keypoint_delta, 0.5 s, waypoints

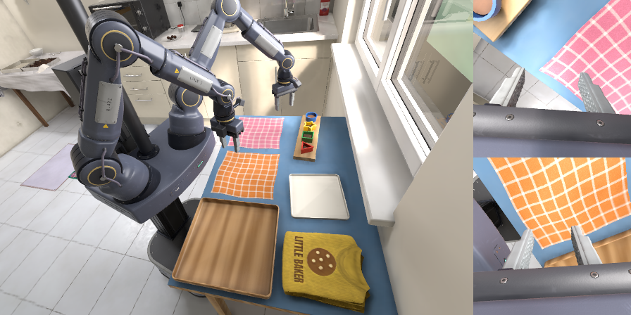R -92 555 652, 0 100 -1, 84 0 -55, 48. L 160 615 994, 0 100 0, -91 0 -41, 69. Base. Camera 716, -9 68 73, 99 12 0

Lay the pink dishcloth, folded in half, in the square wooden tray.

R572549670493501483510501521 L391494527492500549505501448 B500500500
